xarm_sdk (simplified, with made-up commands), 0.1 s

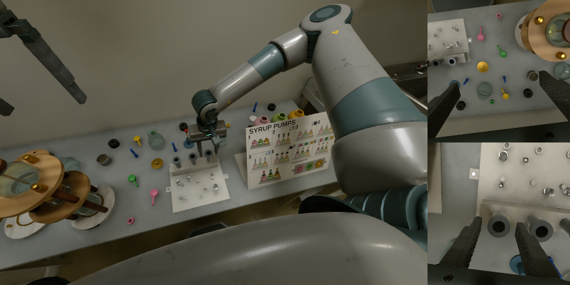R 455 -84 933, 0 0 -100, 5 100 0, 55. L 455 259 1280, 0 0 -100, 0 100 0, 128. Base. Head -15 55. Camera 125 -18 1489, 55 -15 -82, -26 -97 0
right.set_servo_cartesian([455.4, -84.1, 932.7, 179.9, 0.1, 176.9])
right.set_gripper_position(363)
left.set_servo_cartesian([454.9, 259.3, 1280.1, -180.0, -0.1, -179.9])
left.set_gripper_position(850)
base.move(0.0, 0.0, 0.0)
head.move(-15.1, 55.1)

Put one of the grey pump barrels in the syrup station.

right.set_servo_cartesian([455.6, -84.1, 927.3, 179.8, 0.2, 177.0])
left.set_servo_cartesian([454.8, 259.3, 1280.4, -180.0, -0.1, -179.9])
